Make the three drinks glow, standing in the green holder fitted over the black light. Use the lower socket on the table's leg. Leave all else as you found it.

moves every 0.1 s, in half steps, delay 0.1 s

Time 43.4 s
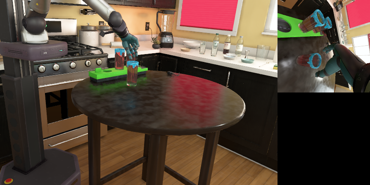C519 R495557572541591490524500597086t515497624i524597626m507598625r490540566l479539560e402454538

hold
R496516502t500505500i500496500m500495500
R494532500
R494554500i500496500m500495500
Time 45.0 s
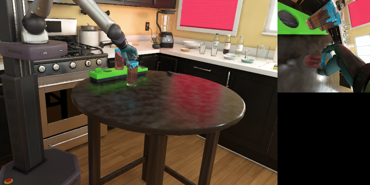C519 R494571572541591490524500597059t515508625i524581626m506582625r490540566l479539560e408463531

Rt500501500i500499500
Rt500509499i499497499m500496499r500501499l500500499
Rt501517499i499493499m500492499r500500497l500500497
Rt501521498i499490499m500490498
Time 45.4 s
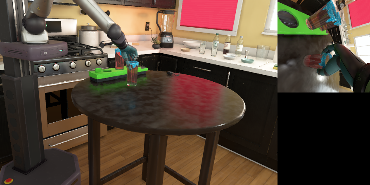C519 R494571572541591490524500597056t515510624i524580625m506581625r490540565l479539559e408463531

Rr500500497l501500497
R498490499t500521497i499487498m500488497r500500497l501501497
R498476499r500500497e493482518
R498452499r500500497l500500498
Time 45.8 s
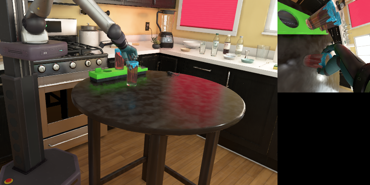C519 R494571572540591490524500597054t516511624i524579625m507581625r490540561l479540555e408462532

R496424502i499489499m499489498r500500497l500500498
R486406507
R475404513500498500500
R459416523500494500500r499501499l500501499
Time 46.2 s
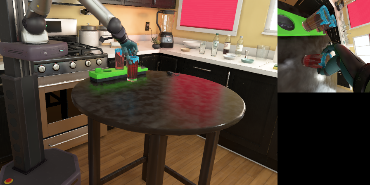C519 R494560572541591490524500597054t516511624i524579626m506580625r491540558l479540553e401454538

R443434532500490500500
R422454544500486500500
R407474552500484500500r500501499l500501499
R396488558500482500500e446466519
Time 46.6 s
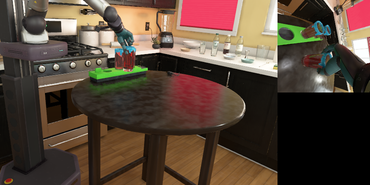C519 R484550578541591492518500598054t516511624i524579626m506580625r490541557l479541552e391446542

R394494561500482500500e449470519
R395498560500482500500r500501499e450472520
R399498558500482500500e452478519
R410506552500484500500e463484515
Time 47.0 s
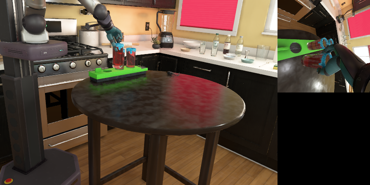C519 R468549588542591496508500600054t516511624i524579626m506580625r490542556l478542551e383441545

R426516542500488500500e479494503
R448526529500492500500e499506489
R468532515e514516478
R483528507e520516477
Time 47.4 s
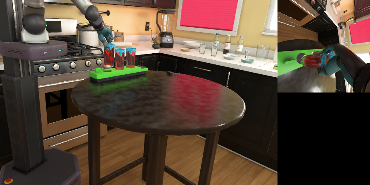C519 R456553595542591499501500600054t516511624i524579626m506580625r490542556l478542551e381441544

R492516501500498500500e515512486
R494504500e507504495
Re500502503
hold
